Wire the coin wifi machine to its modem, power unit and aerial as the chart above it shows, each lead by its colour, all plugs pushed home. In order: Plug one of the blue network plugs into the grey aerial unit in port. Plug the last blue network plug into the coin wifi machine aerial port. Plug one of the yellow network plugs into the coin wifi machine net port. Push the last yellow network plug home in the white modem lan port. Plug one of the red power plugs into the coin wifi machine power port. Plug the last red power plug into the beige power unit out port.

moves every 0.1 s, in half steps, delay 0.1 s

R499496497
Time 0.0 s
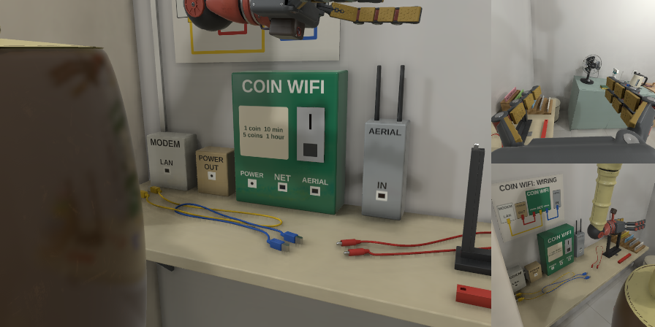C515 R545488376582507443445479419132e473382394

R498500499
R496508499e500516504
R496522499e499528504
R499534497e499540502
R499542497e502548505
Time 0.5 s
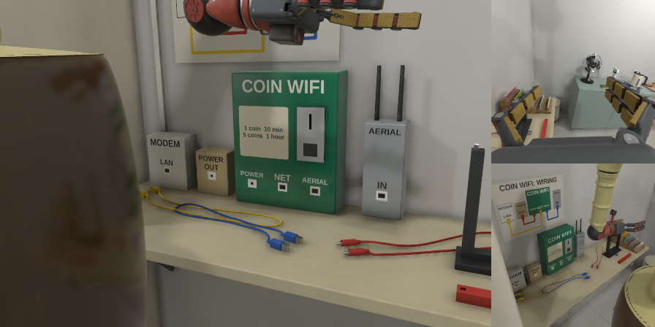C515 R545492376581507442445479419132e473387395

R499550497e504556510
R498546499e503552508
R498542499e500548504
R496538499e499544502
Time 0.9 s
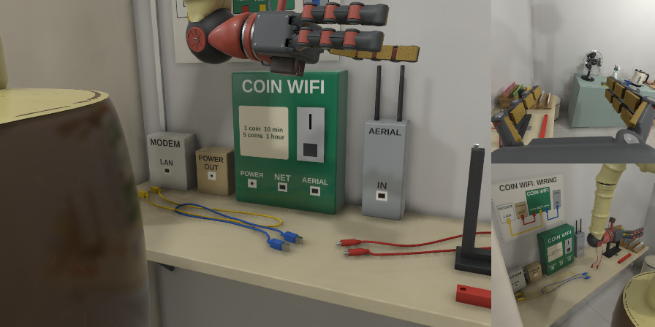C515 R545501376581507442445479419132e474395395

R497540497e500546504
R497538497e501544503
R499538497e500544504
R498536499e500542504
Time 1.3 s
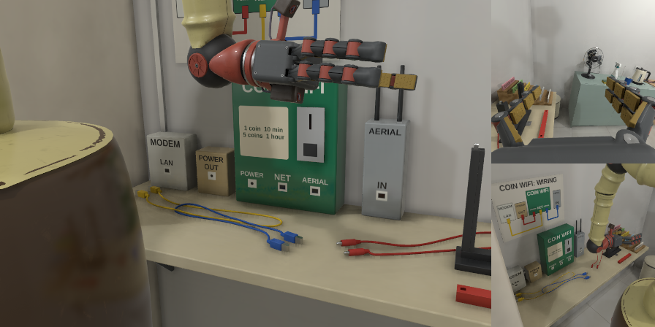C515 R545511376581507442445479419132e474406395

R498534499e500540504
R496534499e499540502
R497536497e499542502
R499536497e499542502
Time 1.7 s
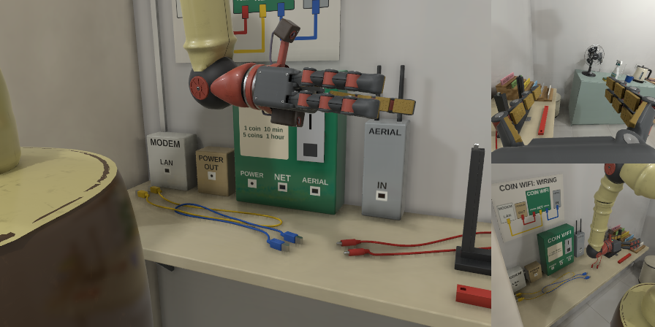C515 R545519376581507442445479419132e474414395

R499536497e501542503
R498536499e500542504
R498534499e500540504
R498532499e501538503
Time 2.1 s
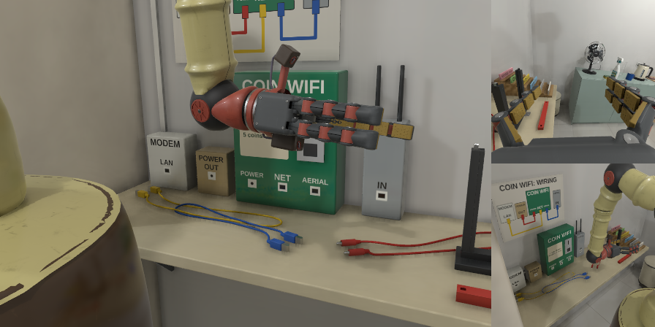C515 R545528376581507442445479419132e474422395

R497528497e499534502
R497520497e496528499
R498508499e495518496
R498500499e497508497
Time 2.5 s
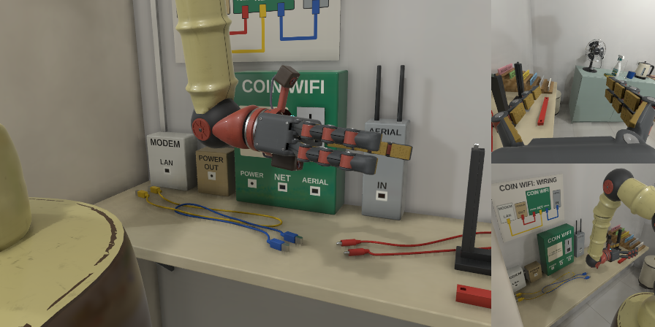C515 R545533376582507443445479419132e474426395

Re499504502
hold
hold
R493500508512502496460
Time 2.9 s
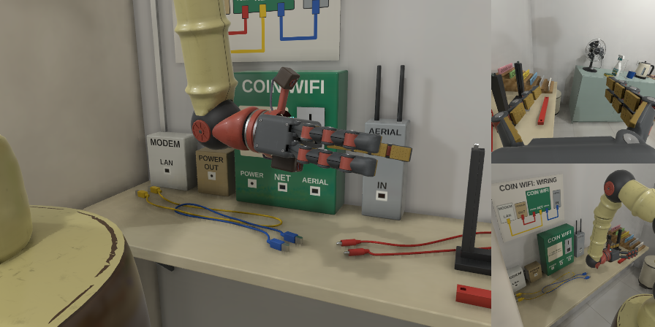C515 R545533376582507443445479419132e473427394

R484500517527504491460
R477498530542506487460
R473498535551508481500
R472500538555510481460
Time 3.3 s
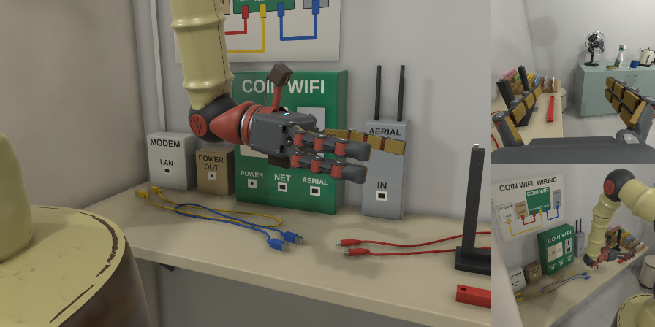C515 R542534381581514442442501419126e468424394

R474500537557512482460
R474500537556514484460
R475502535554516483460
R475502535552516482460
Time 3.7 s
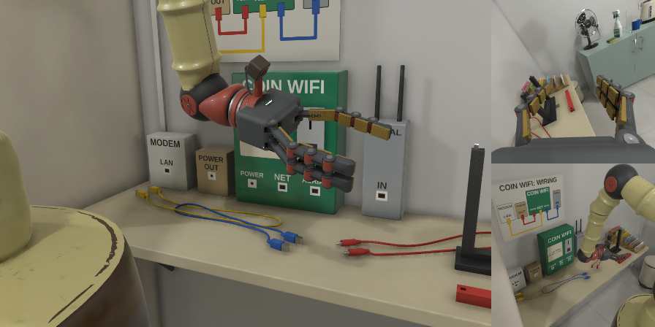C515 R536534389578526443438540433091e462420392

R477502536552518482460
R476502533552520482460
R477504532554522483460
R477504532552524482465
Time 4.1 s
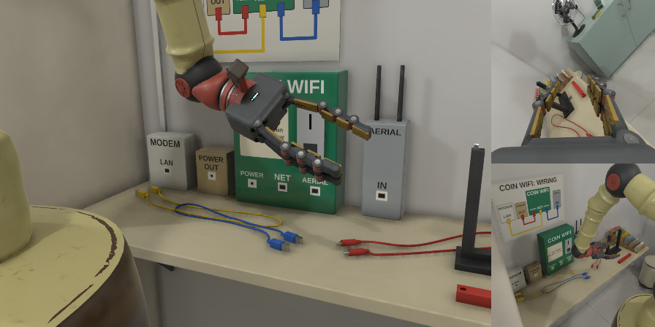C515 R532535396575535444438566459059e458418390

R478504534552526482500
R478506532550526483500
R478506532550528483500
R477506532550530483500
